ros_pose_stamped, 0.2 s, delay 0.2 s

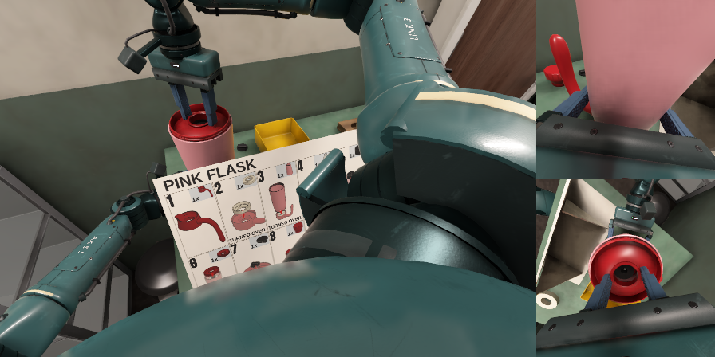R 436 -286 285, 0 0 -100, 96 29 0, 51. L 437 -286 83, -18 -96 -22, -98 19 -1, 107. Base. Head -51 48. Camera 78 -61 542, 42 -52 -75, -78 -62 0
right_pose: {position: {x: 0.4360, y: -0.2862, z: 0.2851}, orientation: {x: 0.597, y: 0.803, z: -0.001, w: 0.003}}
right_gripper: {position: 0.0508}
left_pose: {position: {x: 0.4367, y: -0.2857, z: 0.0828}, orientation: {x: 0.495, y: -0.603, z: 0.401, w: 0.480}}
left_gripper: {position: 0.1066}
base: {forward: 0.0000, left: 0.0000, turn_left: 0.000}
head: {pan: -0.897, tilt: 0.843}

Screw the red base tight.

right_pose: {position: {x: 0.4354, y: -0.2868, z: 0.2840}, orientation: {x: 0.772, y: 0.636, z: -0.002, w: 0.003}}
right_gripper: {position: 0.0409}
left_pose: {position: {x: 0.4369, y: -0.2852, z: 0.0826}, orientation: {x: 0.495, y: -0.602, z: 0.401, w: 0.481}}
left_gripper: {position: 0.0966}
base: {forward: 0.0000, left: -0.0001, turn_left: 0.000}
